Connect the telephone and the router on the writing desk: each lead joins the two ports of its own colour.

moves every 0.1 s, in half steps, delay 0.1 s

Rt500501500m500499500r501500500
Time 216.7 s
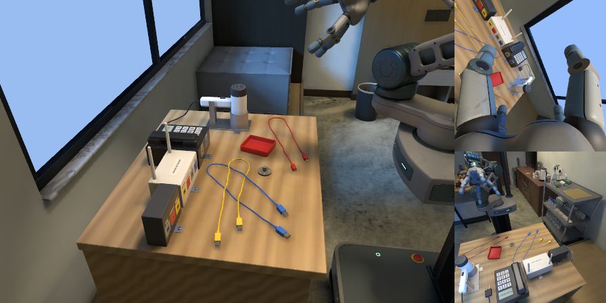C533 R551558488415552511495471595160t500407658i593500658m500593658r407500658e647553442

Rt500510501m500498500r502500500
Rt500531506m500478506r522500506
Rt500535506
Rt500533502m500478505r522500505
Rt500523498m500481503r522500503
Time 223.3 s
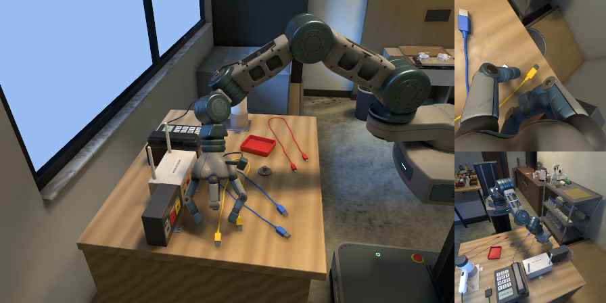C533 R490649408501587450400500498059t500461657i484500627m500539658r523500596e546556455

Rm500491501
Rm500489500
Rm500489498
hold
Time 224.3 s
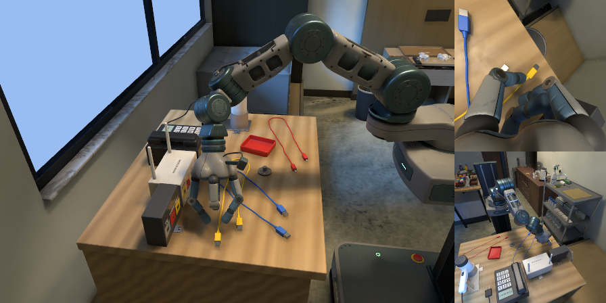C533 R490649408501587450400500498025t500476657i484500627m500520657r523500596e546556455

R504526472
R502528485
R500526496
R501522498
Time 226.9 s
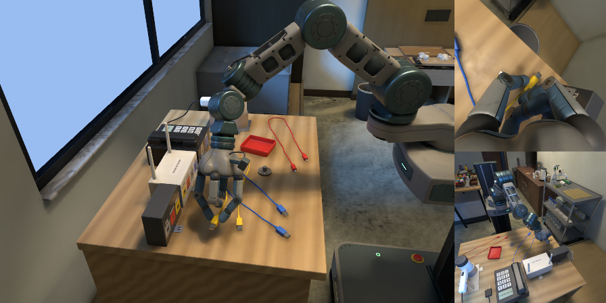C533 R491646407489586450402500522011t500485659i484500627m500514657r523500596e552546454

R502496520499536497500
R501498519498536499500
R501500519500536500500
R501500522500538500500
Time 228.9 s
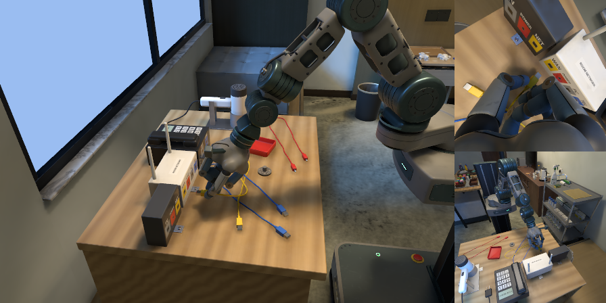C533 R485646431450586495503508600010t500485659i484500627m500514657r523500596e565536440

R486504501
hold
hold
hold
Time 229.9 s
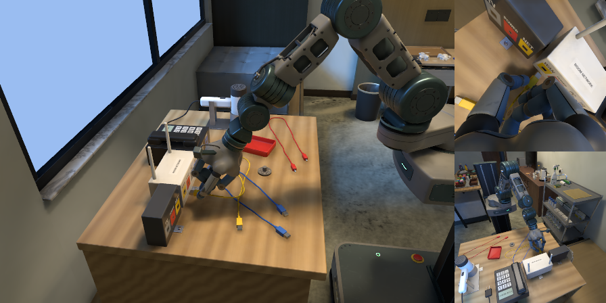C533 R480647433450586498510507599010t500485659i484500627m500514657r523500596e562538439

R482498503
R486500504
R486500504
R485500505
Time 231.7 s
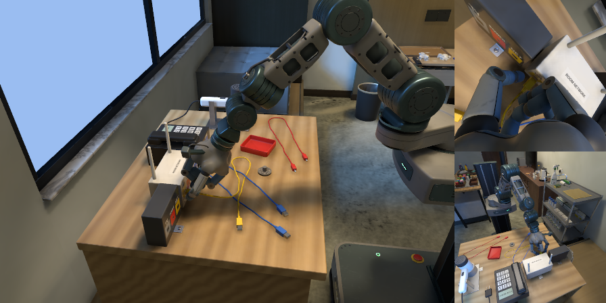C533 R474648434450586499510506599030t500473657i484500627m500521657r523500596e559541440

Rt500502500m500499500
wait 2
R508502498503504499500
R517506494507508500500
R521506491510508499500
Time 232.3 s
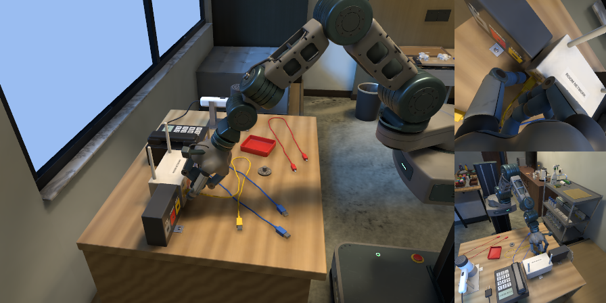C533 R475648434450587500511506599026t500475658i484500627m500520658r523500596e559541439

R520504493510508499500
R513502498
hold
hold
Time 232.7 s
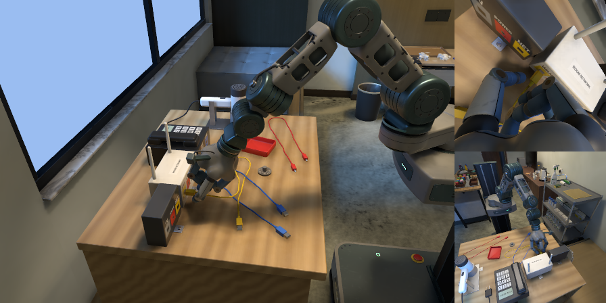C533 R478649432451587508516500599026t500475658i484500627m500520658r523500596e561541434

Rt500511500m500492500
Rt500513500
Rm500492500
hold
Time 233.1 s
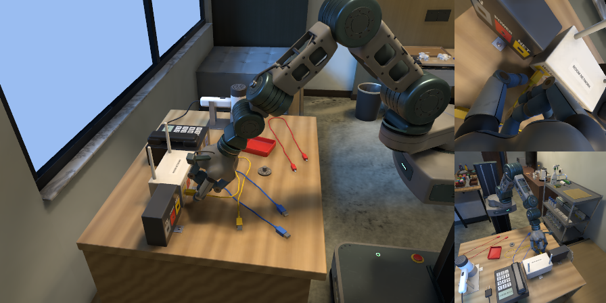C533 R478649432451587508516500599013t500483658i484500627m500516658r523500596e561541434

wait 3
Rt500502499
hold
Rm500499499
Rt500502499m500498499
hold
hold
R495500501
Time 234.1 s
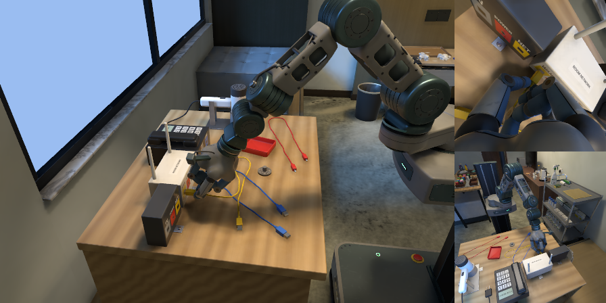C533 R478649433451587508516500599004t500489657i484500627m500512657r523500596e561541434

R489500503t500501500m500497499
R486500504
R483498506
R478496506t500499500m500501500
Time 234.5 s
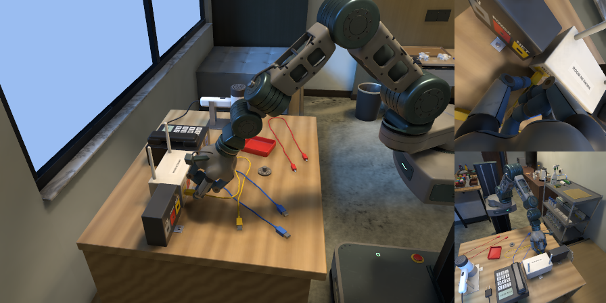C533 R478649433451587508516500599004t500489658i484500627m500511658r523500596e560542434

R478498506
Rt500499500
R484498504501502503500
Rt500499501m500500501
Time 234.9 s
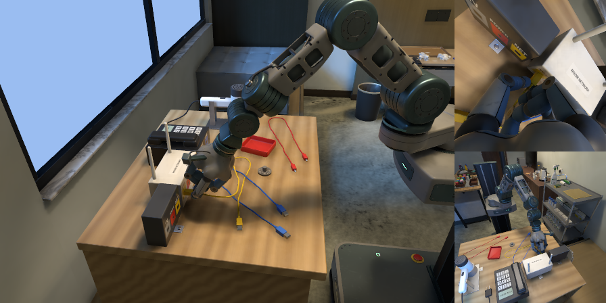C533 R476649433452587508516500599004t500488657i484500627m500512657r523500596e559542434

Rm500501502
hold
hold
R489500503
R494500503
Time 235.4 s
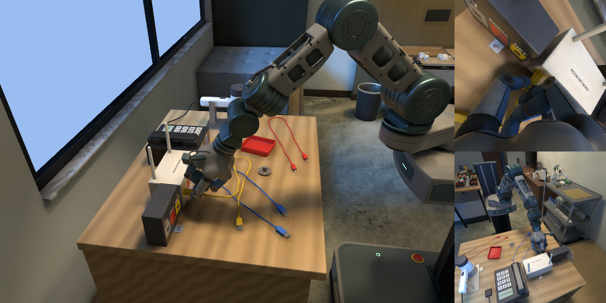C533 R476649433452587508516499599004t500488658i484500627m500511658r523500596e559542434

R499500502
R502500501
R502502501t500501499m500500499
R502502501t500503499m500499498
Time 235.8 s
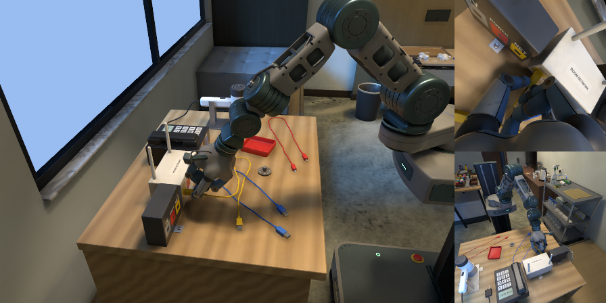C533 R477649433451587509516500599006t500487658i484500627m500512659r523500596e560542434

Rt500504498m500500498
Rt500504498m500500499
Rt500492499m500508500
Rt500488498m500509500
Rt500488497m500507500
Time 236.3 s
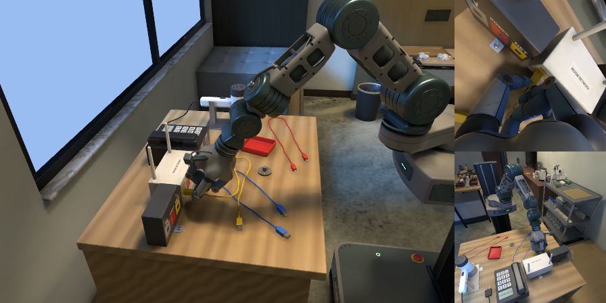C533 R477649433451587509517499599011t500485657i484500627m500515657r523500596e560542434

Rt500489500
Rt500496502
Rt500499503
hold
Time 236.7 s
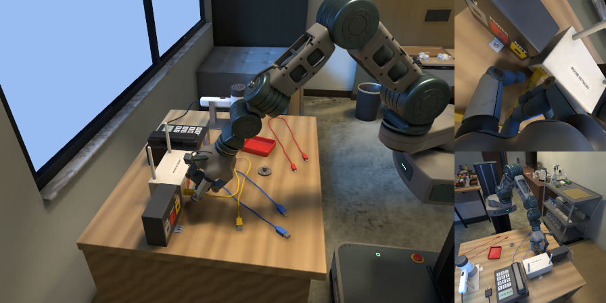C533 R477649433451587509517499599028t500473657i484500627m500520657r523500596e560542434

Rt500502500
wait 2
R508484498
R518468497500498500500
R528458495500488500500
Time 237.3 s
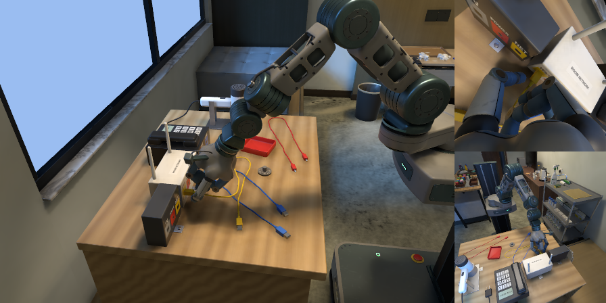C533 R478648433451587509516499599025t500476657i484500627m500520657r523500596e561541434

R531460495500478500500
R528472495500470500500
R523484492500466500500
R517492494498464499500
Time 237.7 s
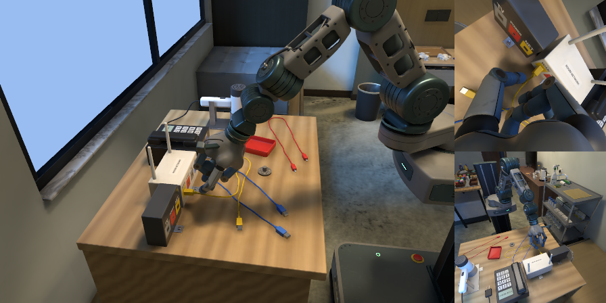C533 R483640432450586503505499600025t500476657i484500627m500520657r523500596e568534437

R517496494499462497500
R516498496501462498500
R515498495500462500500
R512500495498462499500
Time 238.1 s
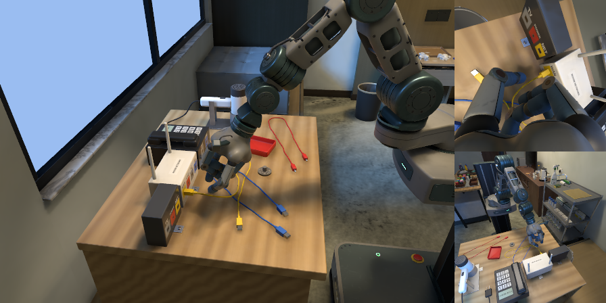C533 R487639430452587488475499597025t500476657i484500627m500520657r523500596e570531444

R512502495498462499500
R513504494498464499500
R515504495500464500500
R512502495500462500500
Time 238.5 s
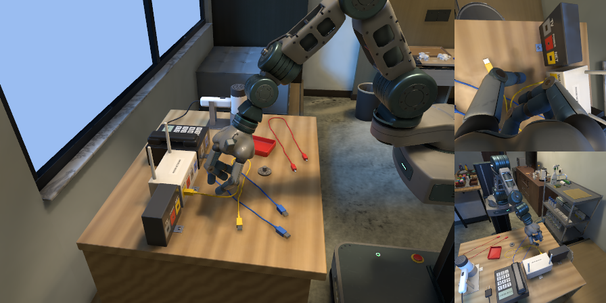C533 R490639428457587475450499586025t500476657i484500627m500520657r523500596e569531450

R512502495498462499500
R512504495498464499500
R512506495500464500500
R513506494500462500500
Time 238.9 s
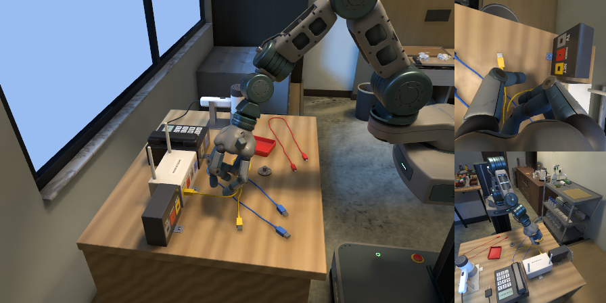C533 R493640427465587464428499569025t500476657i484500627m500520657r523500596e566533456

R513506494498462499500
R512508495498464499500
R513510494500464500500
R514512492500462500500
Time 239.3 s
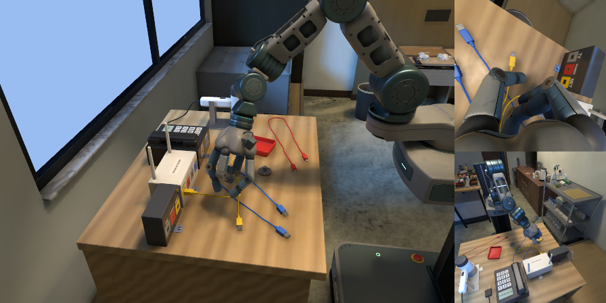C533 R496641425476587456412500547025t500476657i484500627m500520657r523500596e562535460

R514514492500462500500
R513516494500464500500
R514518492500464500500
R515524490500466500500
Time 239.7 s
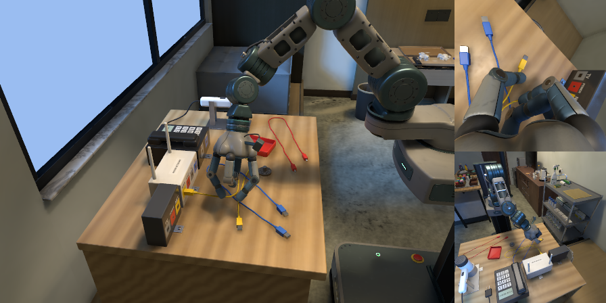C533 R499644424487587452403499524025t500476657i484500627m500520657r523500596e557540463

R514526492500470500500
R511524493498478499500
R509520496498484499500
R505512499500492500500
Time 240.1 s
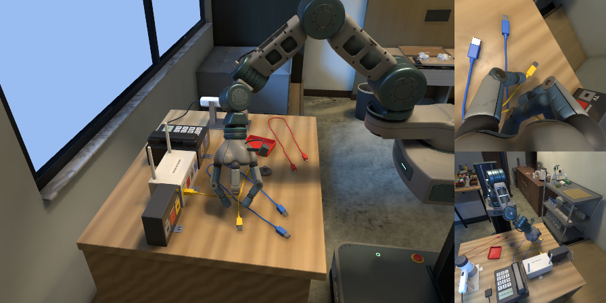C533 R503649421500587450400499499025t500476657i484500627m500520657r523500596e553545463

hold
hold
hold
hold
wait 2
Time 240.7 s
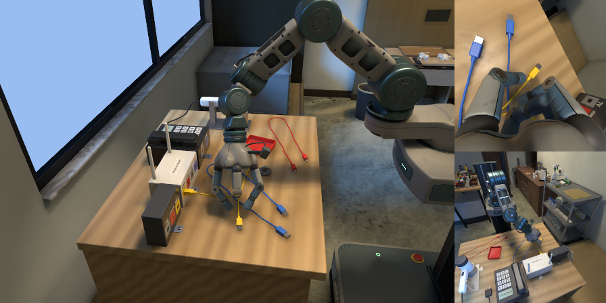C533 R504651421502587450400499496025t500476657i484500627m500520657r523500596e552546463

R501502482501500498500
R501506466
R502516469
R500524484
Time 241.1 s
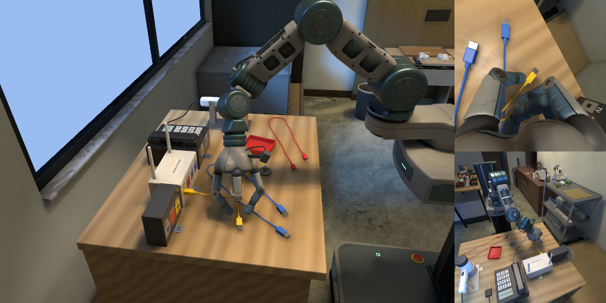C533 R504651418502587450400500496025t500476657i484500627m500520657r523500596e551547461

R500524496
R499520497
R501512498
Rm500500501
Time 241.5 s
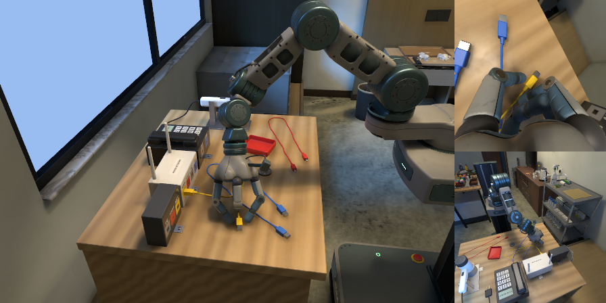C533 R504656415502587450400500495025t500476657i484500627m500520657r523500596e549549459

Rt500500501
hold
Rt500508501m500492500
Rt500517498m500487496
R500506500t500515500
Rt500516497
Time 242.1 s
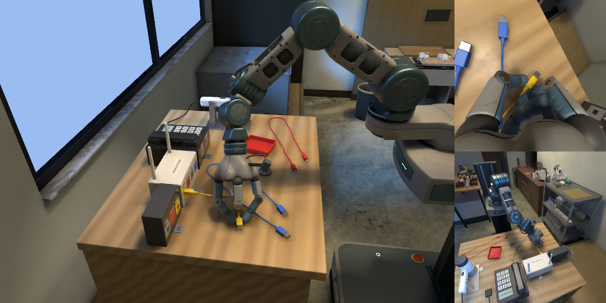C533 R504656415503587450400500495011t500484658i484500627m500514657r523500596e549549459

Rt500520493m500492496
Rm500490496
Rt500516493m500487494
Rt500513494m500484493
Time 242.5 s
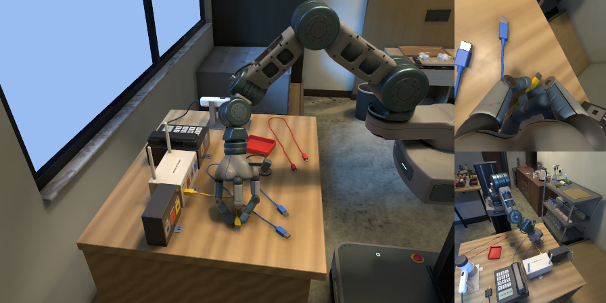C533 R504656415503587450400500495009t500490659i484500627m500519659r523500596e549549459

Rm500483492
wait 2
R496490500500506500500
R493472500500512500500
R492456498500520500500
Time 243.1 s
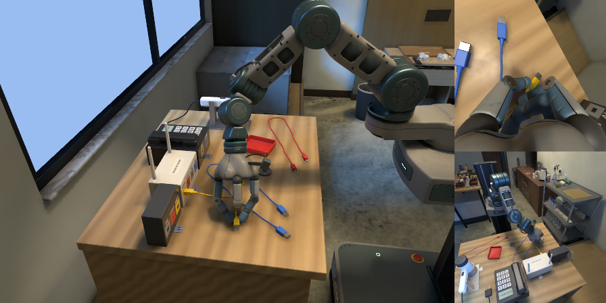C533 R504654415501587450400501498009t500491659i484500627m500519659r523500596e550549459

R491452499502530501500
R489464498500536500500
R490476501500538500500
R490486501500538500500
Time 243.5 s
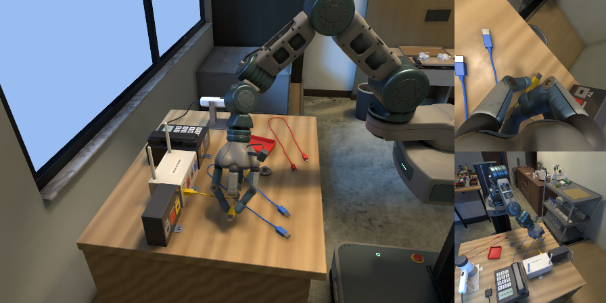C533 R501646415490587451402501521009t500491659i484500627m500519659r523500596e556541458

R490490497500538500500
R490496497500538500500
R489498498500538500500
R489500498500538500500
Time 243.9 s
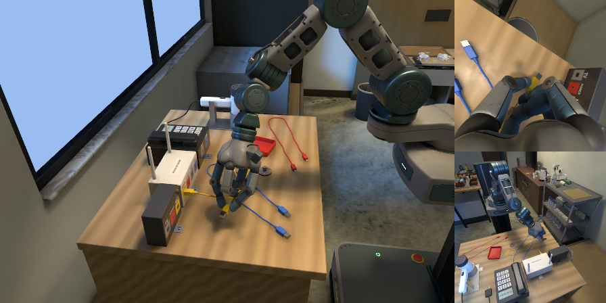C533 R499644415479587455410501544009t500491659i484500627m500519659r523500596e561537455

R490500497500538500500
R489500498502538501500
R489500498502538501500
R489500498500538500500
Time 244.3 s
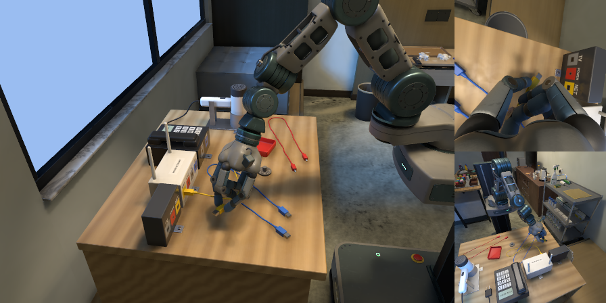C533 R496644415466587464428501570009t500491659i484500627m500519659r523500596e564534450

R488500497500540500500
R488500497500540500500
R489500496502538501500
R488498497502538501500
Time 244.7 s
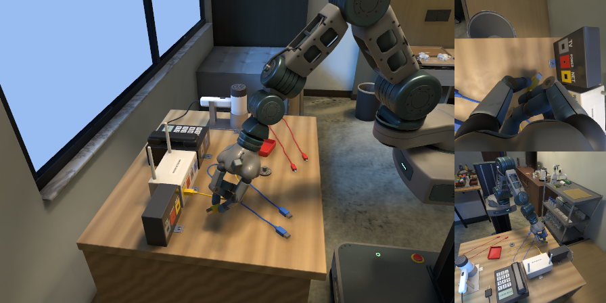C533 R493644415457587475451501587009t500491659i484500627m500519659r523500596e567533443

R488498497500538500500
R485500498500538500500
R483502497500538500500
R478504499502540501500
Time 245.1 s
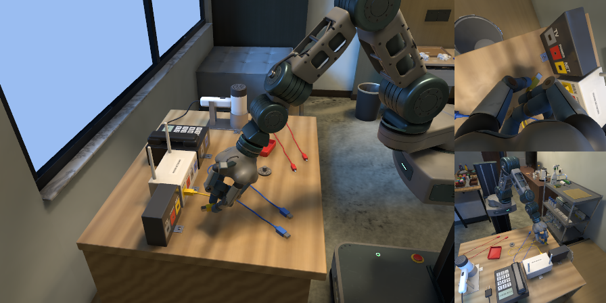C533 R490644415452587488478501597009t500491659i484500627m500519659r523500596e569534435

R473506498502540501500
R469508501500536500500
R466508503500532500500
R467510504500524500500
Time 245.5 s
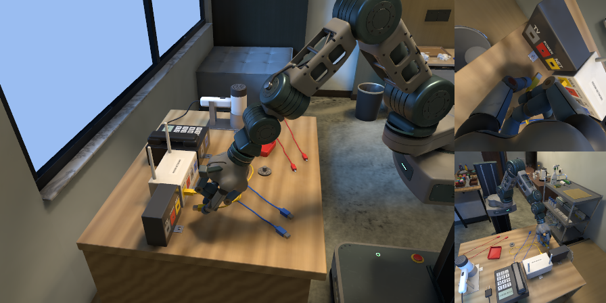C533 R484646415451587502505501600009t500491659i484500627m500519659r523500596e567538427

R474510501500516500500
R486504501502508501500
hold
hold
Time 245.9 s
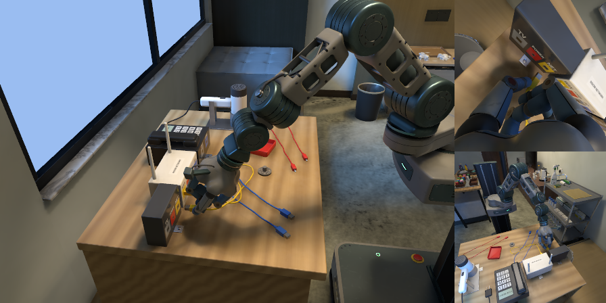C533 R479647416451587507516500599009t500491659i484500627m500519659r523500596e563542424

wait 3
R500500500
hold
hold
R487500502503502499500
R475500504503504499500
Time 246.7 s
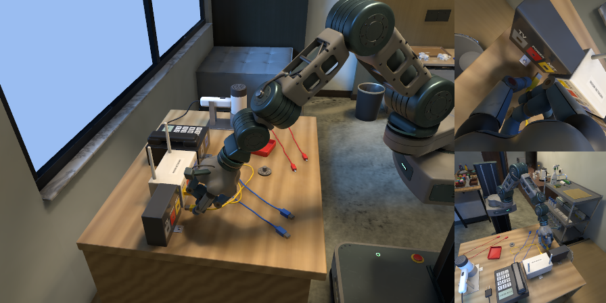C533 R479647416451587507516500599009t500491659i484500627m500519659r523500596e563542424

R475500504503504499500
R479498504
R483498502502500501500
R485500503
